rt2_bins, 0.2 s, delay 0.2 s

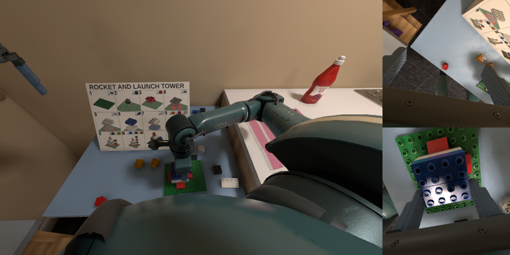R 302 -125 871, 1 0 -100, 92 -39 1, 62. L 559 208 1140, 0 1 -100, 0 -100 -1, 110. Base. Head -30 46. Camera 99 -40 1309, 60 -35 -72, -50 -87 0

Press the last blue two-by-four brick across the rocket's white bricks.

0 128 128 128 128 129 128 82 128 128 128 128 128 128 0 128 128 128 128 128
